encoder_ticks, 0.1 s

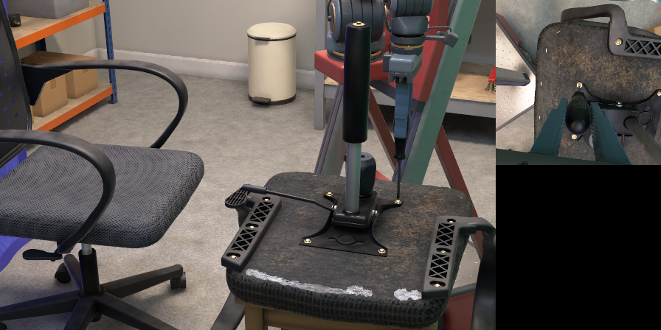R joints -72 14 115 0 50 114, 251 475 803, 0 1 -100, 67 74 1, 33. Torso joints 435. Camera 1140 1846 1443, -34 -85 -41, -93 37 -2
1226,2212,3356,2048,2614,3346,33,435

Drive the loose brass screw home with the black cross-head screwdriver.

1228,2211,3358,2047,2612,3020,23,435
